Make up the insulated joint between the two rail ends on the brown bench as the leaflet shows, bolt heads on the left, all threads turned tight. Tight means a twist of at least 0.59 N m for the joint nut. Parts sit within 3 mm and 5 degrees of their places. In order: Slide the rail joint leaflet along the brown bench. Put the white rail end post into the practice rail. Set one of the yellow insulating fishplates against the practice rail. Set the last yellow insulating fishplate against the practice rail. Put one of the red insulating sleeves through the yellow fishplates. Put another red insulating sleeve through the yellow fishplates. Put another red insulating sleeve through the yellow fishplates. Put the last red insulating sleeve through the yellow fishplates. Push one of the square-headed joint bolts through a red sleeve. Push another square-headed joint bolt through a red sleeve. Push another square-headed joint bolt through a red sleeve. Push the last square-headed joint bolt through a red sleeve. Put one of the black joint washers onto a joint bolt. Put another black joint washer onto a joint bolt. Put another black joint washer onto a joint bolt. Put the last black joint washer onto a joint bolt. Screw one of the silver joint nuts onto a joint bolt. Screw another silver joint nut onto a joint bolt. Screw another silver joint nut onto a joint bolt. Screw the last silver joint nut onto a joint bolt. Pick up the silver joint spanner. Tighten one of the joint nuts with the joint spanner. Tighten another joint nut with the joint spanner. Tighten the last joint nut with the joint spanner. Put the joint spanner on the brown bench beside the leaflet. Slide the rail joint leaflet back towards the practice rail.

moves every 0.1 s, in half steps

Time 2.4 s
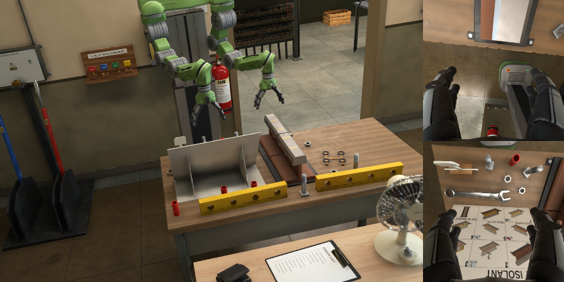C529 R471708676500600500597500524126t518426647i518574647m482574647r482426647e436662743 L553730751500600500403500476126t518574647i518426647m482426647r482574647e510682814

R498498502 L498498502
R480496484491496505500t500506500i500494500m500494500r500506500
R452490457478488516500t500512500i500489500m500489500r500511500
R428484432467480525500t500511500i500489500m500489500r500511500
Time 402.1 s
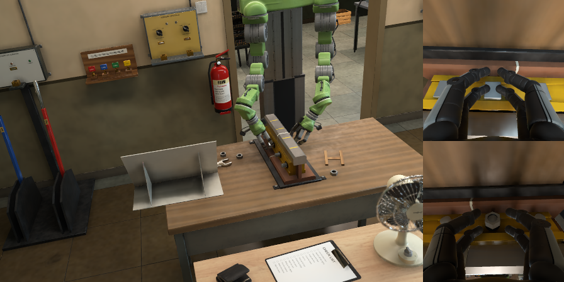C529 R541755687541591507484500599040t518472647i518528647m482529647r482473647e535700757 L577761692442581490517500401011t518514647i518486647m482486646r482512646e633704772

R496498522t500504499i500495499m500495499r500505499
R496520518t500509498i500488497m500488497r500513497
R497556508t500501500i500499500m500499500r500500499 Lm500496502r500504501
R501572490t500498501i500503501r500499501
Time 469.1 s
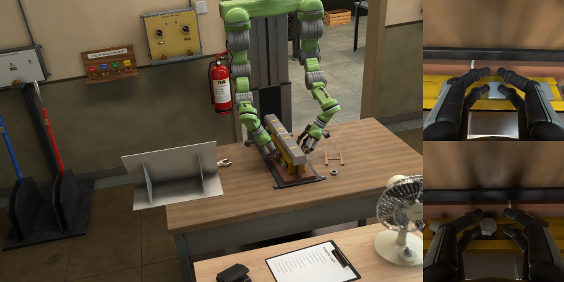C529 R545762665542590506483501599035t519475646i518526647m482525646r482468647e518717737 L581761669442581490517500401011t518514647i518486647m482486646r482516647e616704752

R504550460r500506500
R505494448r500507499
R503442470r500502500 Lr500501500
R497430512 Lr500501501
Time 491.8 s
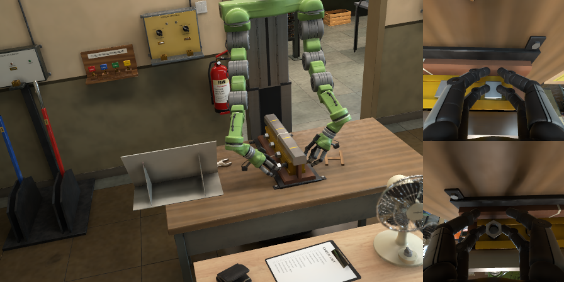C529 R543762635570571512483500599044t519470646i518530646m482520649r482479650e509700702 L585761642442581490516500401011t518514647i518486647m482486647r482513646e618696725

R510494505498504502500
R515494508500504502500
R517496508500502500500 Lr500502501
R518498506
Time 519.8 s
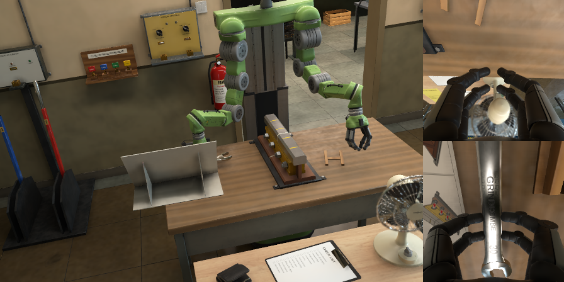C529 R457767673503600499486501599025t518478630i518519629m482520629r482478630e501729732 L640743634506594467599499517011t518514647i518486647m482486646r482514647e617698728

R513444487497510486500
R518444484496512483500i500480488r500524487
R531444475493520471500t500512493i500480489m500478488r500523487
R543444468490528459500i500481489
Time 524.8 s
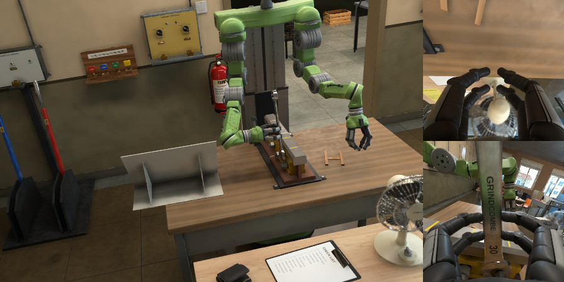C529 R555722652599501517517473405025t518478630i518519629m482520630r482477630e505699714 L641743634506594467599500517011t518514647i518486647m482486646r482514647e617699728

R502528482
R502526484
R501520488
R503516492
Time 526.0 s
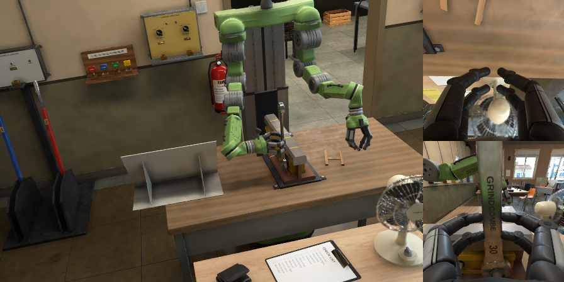C529 R557728638598500517517501402025t518478630i518519629m482519629r482477630e504698698 L641743634506594467599500517011t518514647i518486647m482486646r482514647e617699728

R505498468529502507500
R505500474527502507500
R504500478524502504500
R504502482518500504500
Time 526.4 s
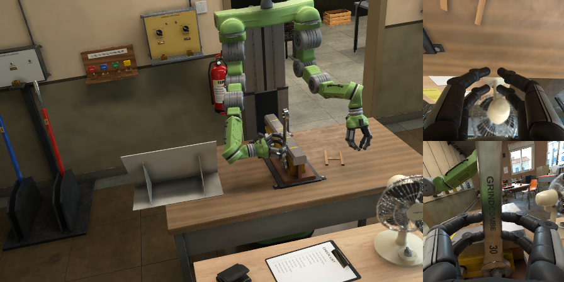C529 R558729632599500517517521404025t518478629i518519629m482520629r482477630e504695691 L641743634506594467599499517011t518514647i518486647m482486646r482514647e617699728

R503500486514500503500
R501500492
R500498498
hold
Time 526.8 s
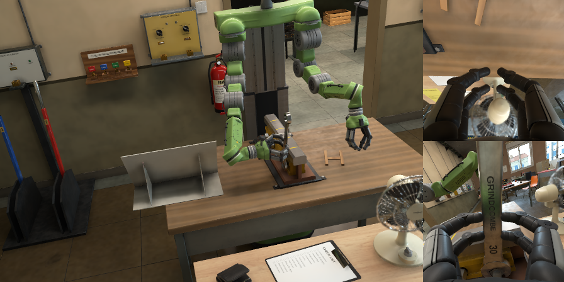C529 R558729630598500517517527405025t518478629i518519629m482519629r482477630e504694688 L641743634506594467599500517011t518514647i518486647m482486646r482514647e617699728

hold
hold
R501500494508500503500e501508490 Le500498496
R504502484516500504500
R504506476524500504500
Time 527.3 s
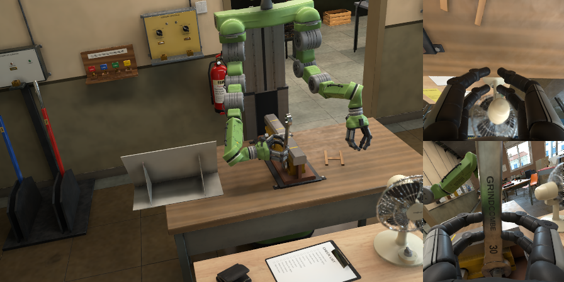C529 R559730629598500517516532407025t518478629i518519629m482519629r482477630e504695687 L641743634506594467599500517011t518514647i518486647m482486646r482514647e617699728

R505508474526502505500
R505510474526502505500
R504510478523500506500
R502508482519500506500
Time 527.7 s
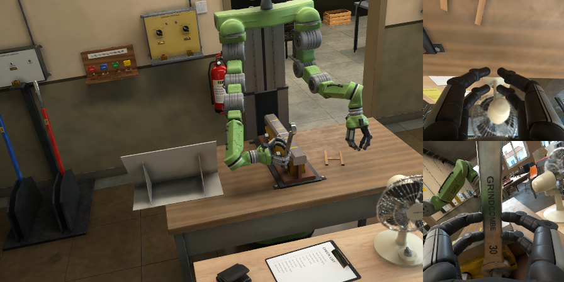C529 R560732623599500517515549414025t518478629i518519629m482519629r482477630e504692679 L641743634506594467599499517011t518514647i518486647m482486646r482514647e617699728

R501506486516500504500
hold
R500500498
Ri499483492m499479489r499523487
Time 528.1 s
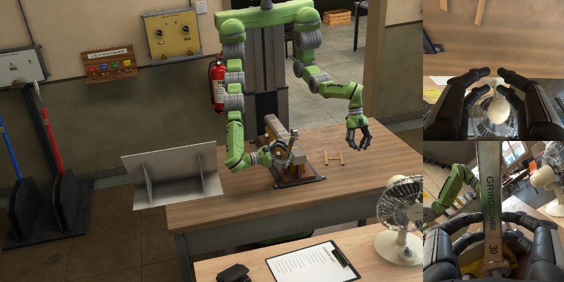C529 R560733621599500517514555418025t518478629i518519629m482519629r482477630e504691676 L641743634506594467599500517011t518514647i518486647m482486646r482514647e617699728

R500498502
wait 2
R500500500504500502500
R502502498506500503500e501508492
R502502496506500501500
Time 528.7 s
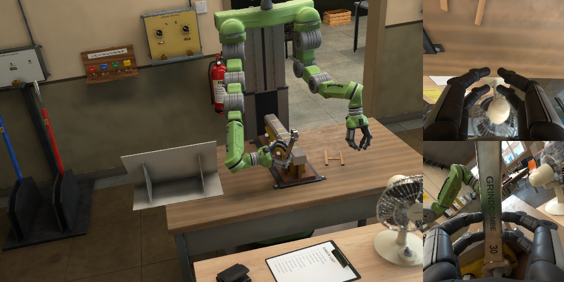C529 R560733621599501517514557419025t518478629i518519630m482520630r482477630e504692675 L641743634506594467599500517011t518514647i518486647m482486646r482514647e617699728

R500502496506500501500
Re501508494
hold
R502498502i499483492m499479488r499523487
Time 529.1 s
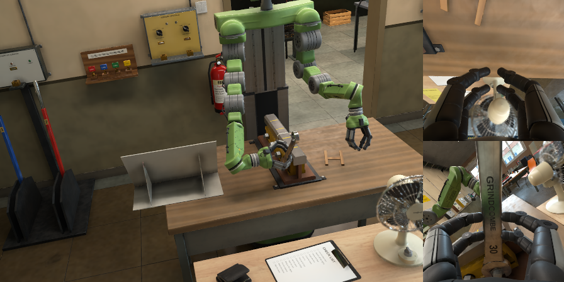C529 R560734620599500517513560421025t518478629i518519630m482519630r482477630e504692675 L641743634506594467599499517011t518514647i518486647m482486646r482514647e617699728

hold
hold
hold
R500502498504500500500
R501504494508500501500
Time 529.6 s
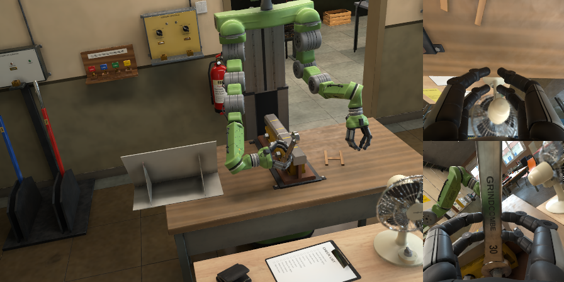C529 R560734620599500517513561422025t518478629i518519630m482519630r482477630e504693674 L641743634506594467599500517011t518514647i518486647m482486646r482514647e617699728

R503504494508500503500
R502502498506500503500
Re501524508
R500498502502500500500
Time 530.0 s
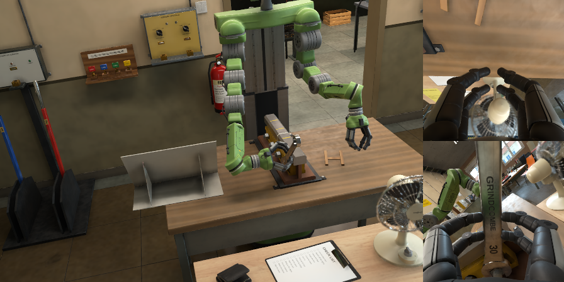C529 R560735618599501517513564424025t518478629i518519630m482519630r482477630e504693673 L641743634506594467599500517011t518514647i518486647m482486646r482514647e617699728

Re501494492 Le500498498
hold
hold
R502498504e503516510
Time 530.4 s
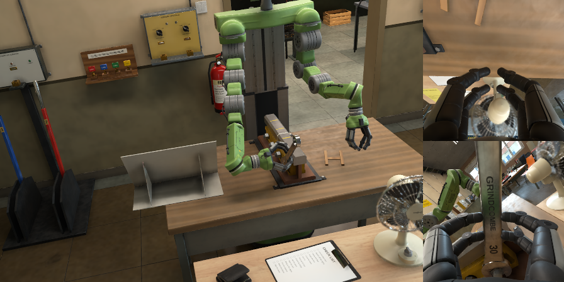C529 R560735618599500517513565425025t518478629i518519630m482519630r482477630e504692672 L641743634506594467599500517011t518514647i518486647m482486646r482514647e617699728

hold
hold
Re500508500
hold
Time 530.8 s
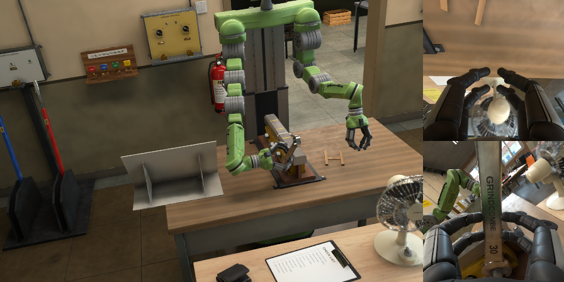C529 R560735618599500517512565425025t518478629i518519630m482520630r482477630e504694674 L641743634506594467599500517011t518514647i518486647m482486646r482514647e617699728

Rt500511495i499483492m499479488r499522487
Ri499483492m499479488r499522487
Ri499483492m499479488r499523487
Ri499483492m499479488r499523487
Ri499483492m499479488r499522487
Ri499483492m499479488r499522487
Ri499483492m499479488r499522487
Ri499483492m499479488r499522487
Ri499483492m499479488r499522487
Ri499483492m499479488r499522487
Ri499483492m499479488r499522487
Ri499483492m499479488r499522487
Ri499483492m499479488r499522487
Ri499483492m499479488r499522487
Ri499483492m499479488r499522487
Ri499483492m499479488r499522487
Ri498483492m499479488r499522487
Ri498483492m499479488r499522487
Ri498483492m499479488r499522487
Ri498483492m499479488r499522487
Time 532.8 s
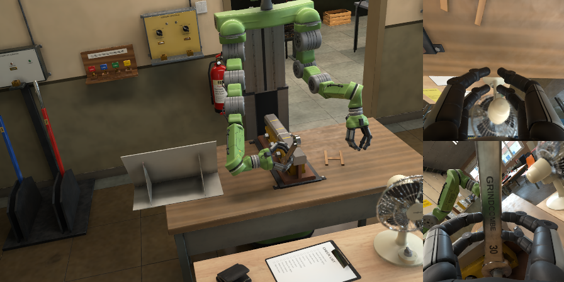C529 R560735618599500517512565425025t518478630i518519630m482520630r482477630e504695674 L641743634506594467599500517011t518514647i518486647m482486646r482514647e617699728

R499496506498500500500i498483492m499479488r499522487
R499496506496500500500i498483492m499479488r499522487
R500492504i498483492m499479488r499522487e500506500
R500486500i498483492m498479488r499522487e502504500
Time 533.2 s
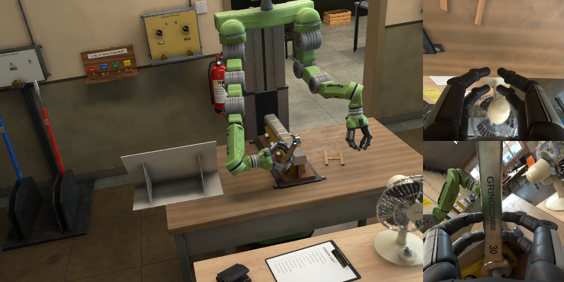C529 R560735618599500517513564424025t518478629i518519630m482520630r482477629e504695675 L641743634506594467599500517011t518514647i518486647m482486646r482514647e617699728

R502476496498500500500i498483492m498479488r499523487e502504498
R503464490i498483492m498479488r498522487e502496496
R504452484i498483491m498479487r498522487e503490490
R504448484i498483491m498479487r498522487e501486488
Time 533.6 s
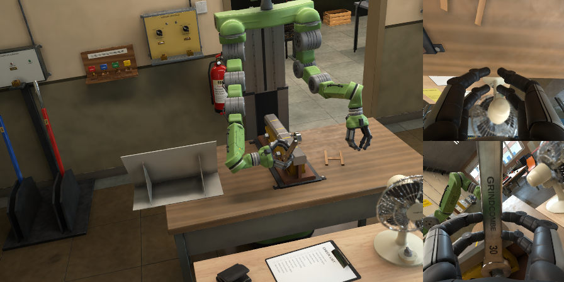C529 R561729616599500517513564424025t518478629i518519630m482519629r482477629e505696676 L641743634506594467599500517011t518514647i518486647m482486646r482514647e617699728

R503450486i498483491m498479487r498523487e501486486
R499456492i498482491m498479488r498523487e501490492
R484446498496500500500i498482491m498478488r498523487
R475428508488500499500i498482491m498478488r498523487
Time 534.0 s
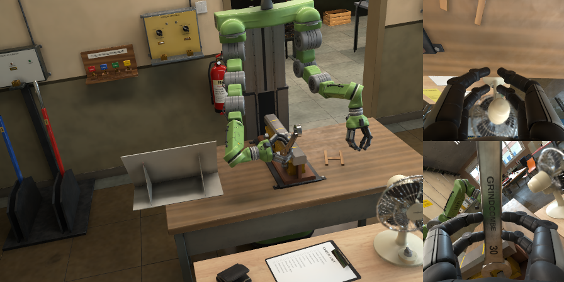C529 R559719614599501517513562423025t518478629i518519630m482520629r482478629e504694676 L641743634506594467599500517011t518514647i518486647m482486646r482514647e617698729

R480406518476500496500i498482491m498478488r498523487
R489392531467498493500i498482491m498478488r498522488
R493394550459498492500i498482491m498478488r498522488
R493410570453498491500i498482491m498478488r498522488
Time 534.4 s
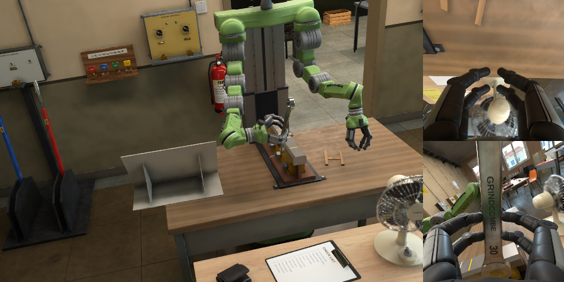C529 R557702619599501517514545412025t518478630i518519630m482520629r482478629e504699686 L640743634506594467599500517011t518514647i518486647m482486646r482514647e617698729

R489442591447498491500i498482491m498478488r498522488
R485470607445498488500i498482491m498479488r498523488
R482496615445498488500i498482491m498479488r498522488
R485518611445496488500i498482491m498479488r498522488
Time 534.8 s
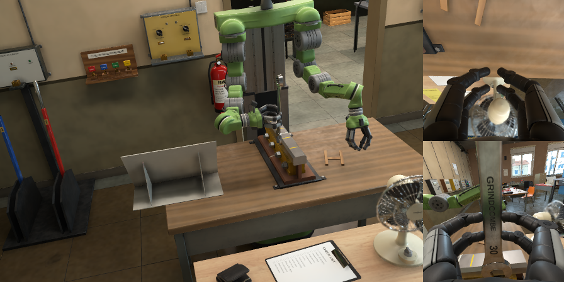C529 R553695642599502515515503401025t518478630i518519630m482520629r482478629e504709704 L641743634506594467599500517011t518514647i518486647m482486646r482514647e617698728

R487550593447496491500i498482491m498479488r498522488
R491580571451496491500i498482491m498479488r498522488
R495602548457496492500i498482491m498479488r498522488
R499604530464496494500i498482491m498479488r498522488
